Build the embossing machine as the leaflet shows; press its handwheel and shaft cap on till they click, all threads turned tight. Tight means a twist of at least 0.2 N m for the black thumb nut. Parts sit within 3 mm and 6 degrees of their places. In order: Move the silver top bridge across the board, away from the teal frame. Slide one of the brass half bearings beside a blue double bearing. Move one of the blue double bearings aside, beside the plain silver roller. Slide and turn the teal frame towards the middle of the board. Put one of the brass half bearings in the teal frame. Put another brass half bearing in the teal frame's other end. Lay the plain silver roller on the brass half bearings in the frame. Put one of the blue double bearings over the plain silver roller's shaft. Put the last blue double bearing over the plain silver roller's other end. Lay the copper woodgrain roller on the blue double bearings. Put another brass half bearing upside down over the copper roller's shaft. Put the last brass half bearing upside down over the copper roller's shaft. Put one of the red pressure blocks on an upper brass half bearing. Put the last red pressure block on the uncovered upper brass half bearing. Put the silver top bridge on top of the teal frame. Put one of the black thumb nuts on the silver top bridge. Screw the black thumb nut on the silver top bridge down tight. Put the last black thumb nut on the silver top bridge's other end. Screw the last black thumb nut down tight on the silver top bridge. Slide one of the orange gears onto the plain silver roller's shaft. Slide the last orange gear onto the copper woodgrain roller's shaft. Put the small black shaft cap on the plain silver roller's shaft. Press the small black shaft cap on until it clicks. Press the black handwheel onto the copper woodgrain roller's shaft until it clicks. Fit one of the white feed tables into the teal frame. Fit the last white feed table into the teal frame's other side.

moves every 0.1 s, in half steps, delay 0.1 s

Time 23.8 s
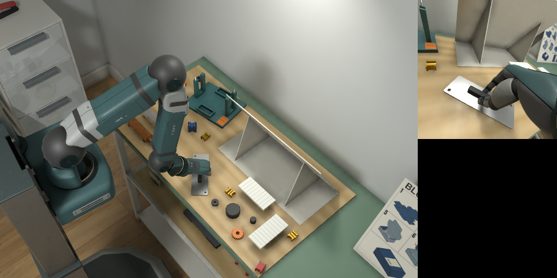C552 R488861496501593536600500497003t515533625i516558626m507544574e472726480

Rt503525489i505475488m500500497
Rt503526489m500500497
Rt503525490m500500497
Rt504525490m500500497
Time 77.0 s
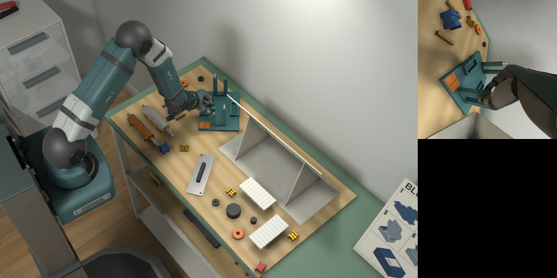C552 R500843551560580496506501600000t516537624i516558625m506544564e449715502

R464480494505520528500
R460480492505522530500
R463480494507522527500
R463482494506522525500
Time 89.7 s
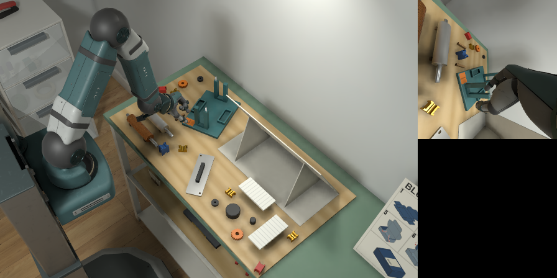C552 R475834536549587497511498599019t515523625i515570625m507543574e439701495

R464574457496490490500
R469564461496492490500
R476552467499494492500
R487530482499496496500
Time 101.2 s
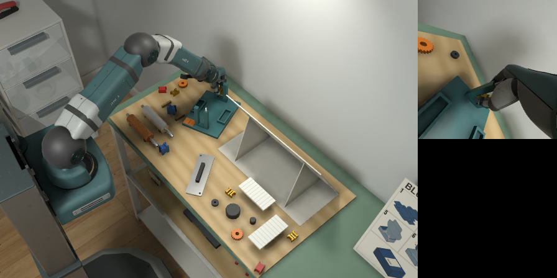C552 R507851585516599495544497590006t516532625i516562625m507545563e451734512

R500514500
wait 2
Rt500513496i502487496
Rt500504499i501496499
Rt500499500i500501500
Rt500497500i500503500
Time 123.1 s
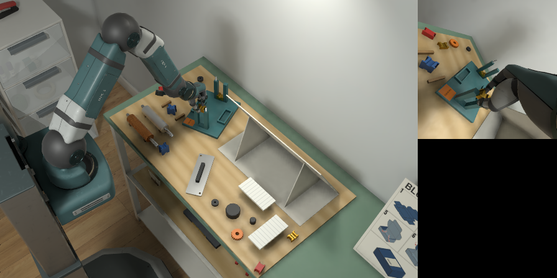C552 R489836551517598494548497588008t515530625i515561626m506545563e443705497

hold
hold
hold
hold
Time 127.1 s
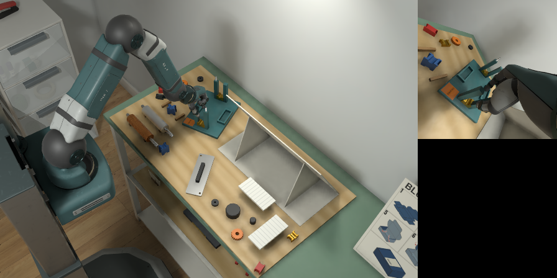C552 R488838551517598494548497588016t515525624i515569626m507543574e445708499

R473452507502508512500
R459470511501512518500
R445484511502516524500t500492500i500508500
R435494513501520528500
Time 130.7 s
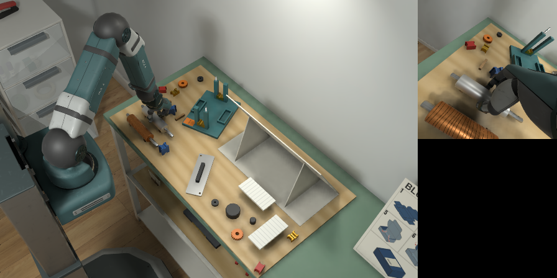C552 R445861559464593496574531560017t515524624i515570625m507543573e433719516

Rm500500497
Rt505543480m500500497
Ri508457477m500500497
Rm500500497
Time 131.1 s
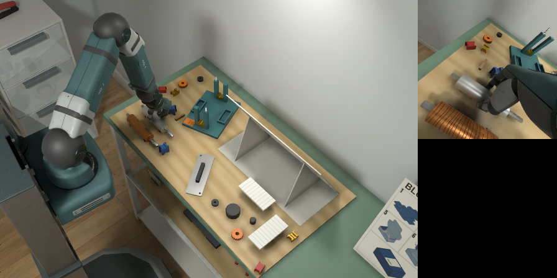C552 R445860559464593496574531560016t515526624i515569625m507543569e433719516

hold
Rm500500497
R500494500
R500482500
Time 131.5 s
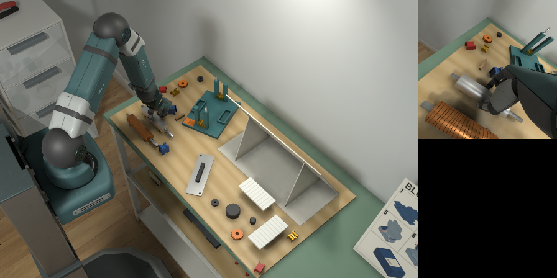C552 R445860559464593496574531560015t515526624i515569625m507543566e433719516

R500464500m500501498
R500452500
R504438501500502500500
R508428501500504502500
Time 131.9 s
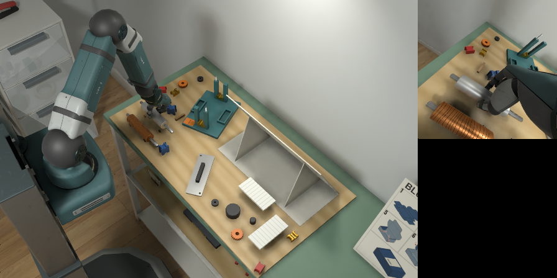C552 R445853559464593496574531560016t515526624i515569625m507544563e432714513

R514416502500508502500
R518408501499512504500
R523410502499514504500
R529422503499518506500
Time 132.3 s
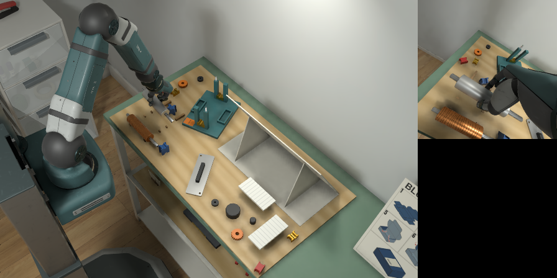C552 R448836559462592499577533555016t515526624i515569625m507544563e429703504

R537440504499522506500
R543460505499528508500
R548478506499530508500
R554492505498532511500
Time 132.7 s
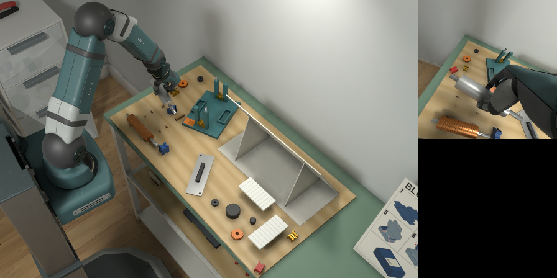C552 R456825560457590505584537540016t514526624i515569625m507544563e428697497

R555498503498534511500
R555498503499534508500
R555498503499532508500
R556498505499534508500
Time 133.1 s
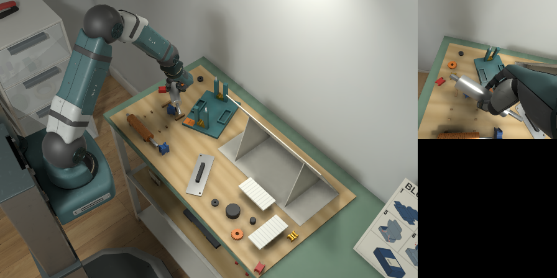C552 R467824562454587515588544519016t514526624i515569625m507544563e433699497

R558500505499534508500
R558498505499534508500
R557498503499534508500
R555498503499534508500
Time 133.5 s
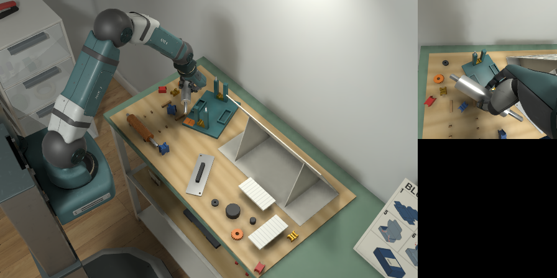C552 R478824563453584526587550496016t514526624i515569625m507544563e439703498

R555500503499534508500
R558502505499532508500
R556510505499532506500
R551520504499530506500
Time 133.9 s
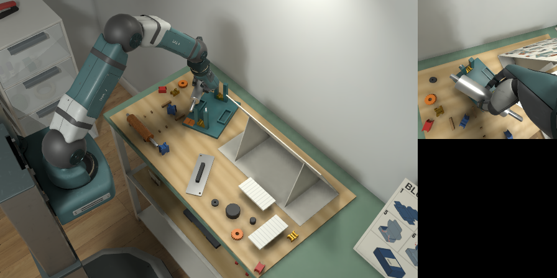C552 R490825565456582537580555475016t514526624i515569625m507544563e444708499

R543526503499526506500
R533528503499520504500
R520524501500512502500
R510518498500506500500
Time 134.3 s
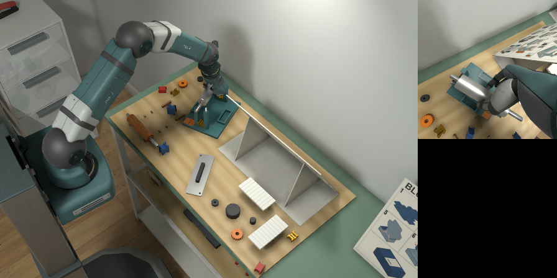C552 R498831566459580543572558462016t514526624i515569625m507544563e450715501

R504508499
Rt507542480m500501499
R500498498
hold
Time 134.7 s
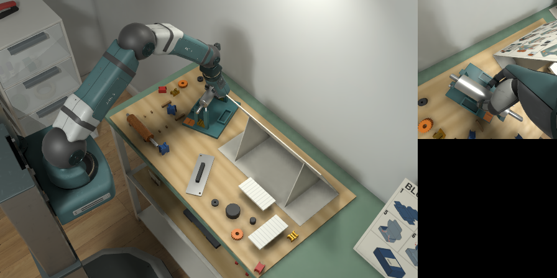C552 R499833566460580544572558461016t515526624i515569625m507545563e451718502

hold
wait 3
R500508500
R500522500
R500538500
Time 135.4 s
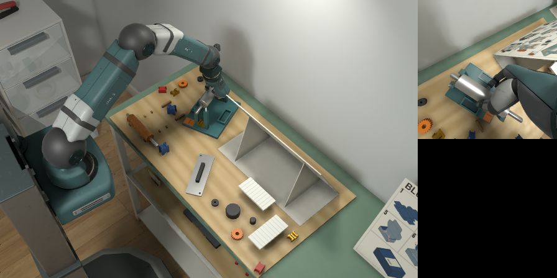C552 R499835566460580544572558461016t515526624i515569625m507545562e451718502

R500548500500502500500
R500552500
R500552498
R500546498500500500500
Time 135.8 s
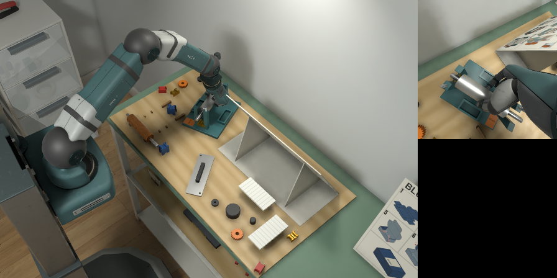C552 R499845566460580544571558460016t515526624i515569625m507545562e454724505

R500538498
R500526500
R500520498
R500516498
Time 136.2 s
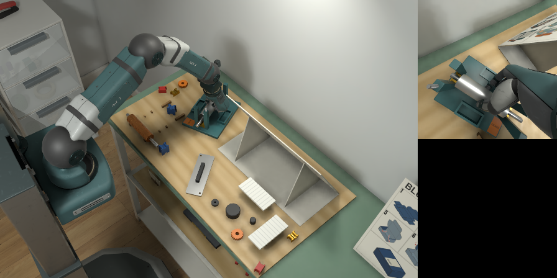C552 R499853566460580544571558460016t515526624i515569625m507545562e456730507

R500512498
hold
R502500500
hold
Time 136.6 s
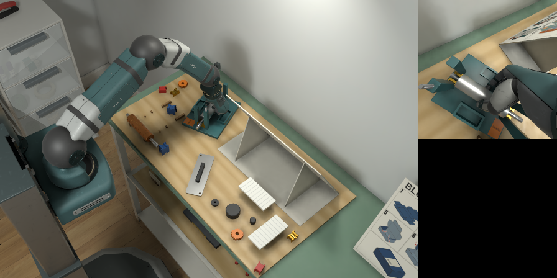C552 R499855566460580544571558460016t515526624i515569625m507545562e456732507

hold
Rt504533487i505465485
Rt501512497i501487497
Rt500499500i500501500
R500498500t500497500i500503500
Rt500495500i500504500
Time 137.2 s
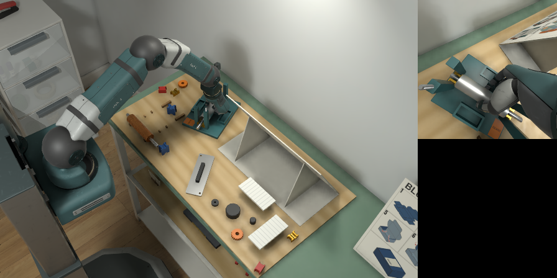C552 R499855566460580544571558460020t515524624i516571626m507545562e456732507

Rt500489500i500510500m500499505
Rt500492500m500498507
Rt500496500i500502500m500499508
Ri499501499m500500506
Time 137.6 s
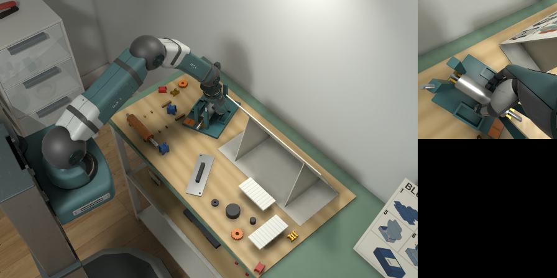C552 R499855566460580544571558460031t515515624i516578626m507544568e456732507

Rt500501500m500500505
hold
hold
R503492493t500505500i500496500
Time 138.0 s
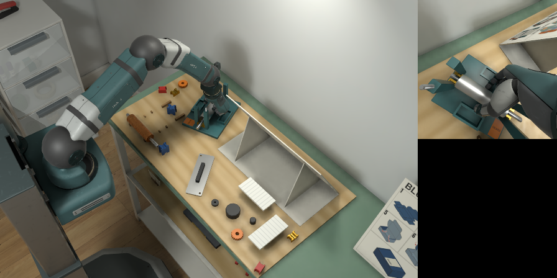C552 R499855566460580544571558460029t515516624i515576625m507543574e456732507

R508480488
R512462488t500505500
R512450488t500504500i500497500
R509434490
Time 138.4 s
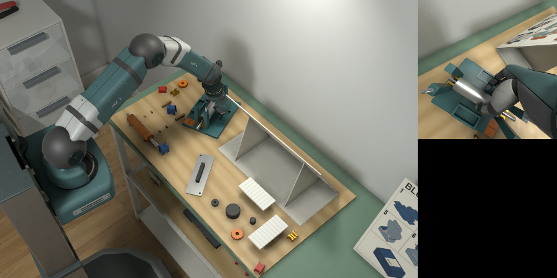C552 R501850564460580544571557460022t515520624i515572625m507543574e456729506

R505424493498498500500t501516497i502484497m500500498
R501420496t500506499i500495499m499500500
R498424500500496500500t501517496i502484496m500500498
R492442503502490498500t499493502i499508502m500500501
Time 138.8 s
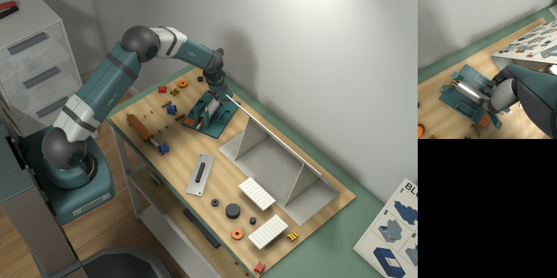C552 R502834563460580544572557460007t516531623i516563623m506543573e453719501

R487462504501482496500t499491502
R481484505501474494500
R475500506503470491500
R473508509502468489500
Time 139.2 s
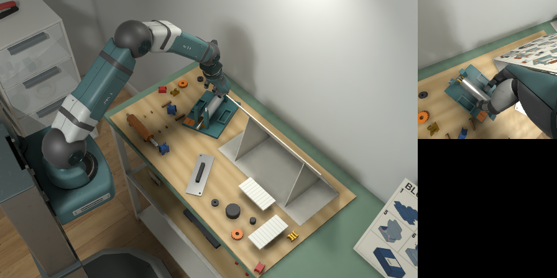C552 R499828563457582538579555472017t515524624i515569625m506543574e450713499

R473512507502466489500
R473514507502466488500
R471514509502466488500
R471514509502466488500
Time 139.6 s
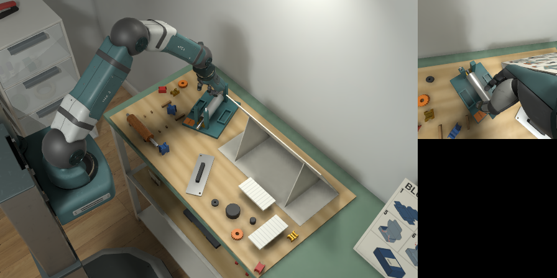C552 R493830564456585529588548493018t515524624i515570625m506543574e448712500

R471512509502466488500
R471512507500468488500
R471512507500468488500
R471514507502466486500
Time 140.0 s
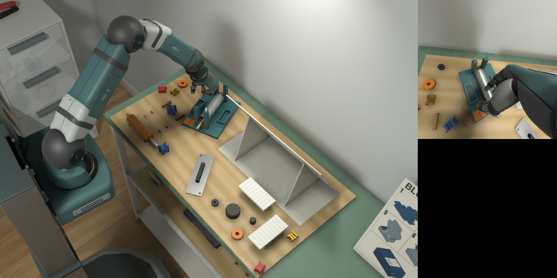C552 R487833566458589519590540516018t515523624i515570625m506543574e445711501

R471512507502466486500
R469512509500466486500
R469512507500466486500
R471514507502468486500
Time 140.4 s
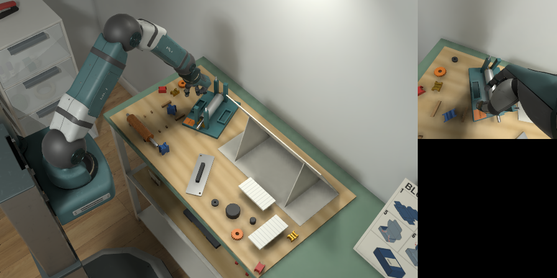C552 R481836567464593509587530539018t515523624i515570625m506543574e443711503

R469514507502468486500
R469512507499466484500
R469512507499466484500
R469512507499468484500
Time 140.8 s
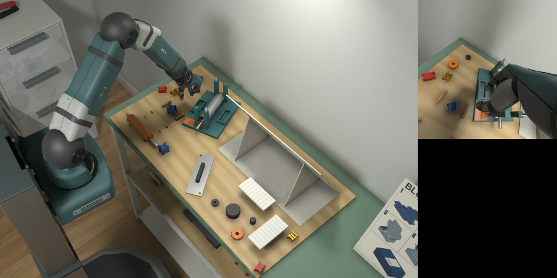C552 R475839568473596501578521559018t515523624i515570625m506543574e440711505

R466514506499468484500
R467514508501466484500
R469514507501466482500
R468514505499468482500
